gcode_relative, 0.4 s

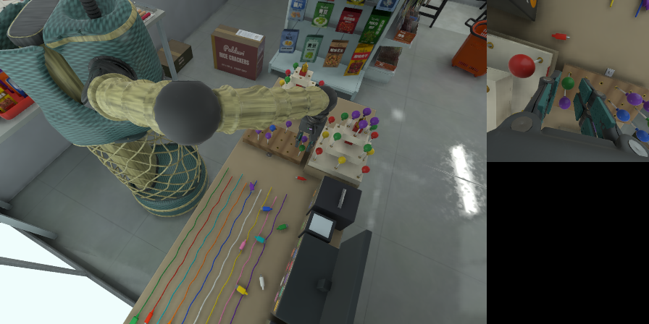R 764 -333 954, 0 0 -100, -85 53 0, 35. Base. Camera 456 -845 1704, 6 51 -86, 100 -9 2

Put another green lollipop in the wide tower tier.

G91 G1 X-1.3 Y1.2 Z-20.3
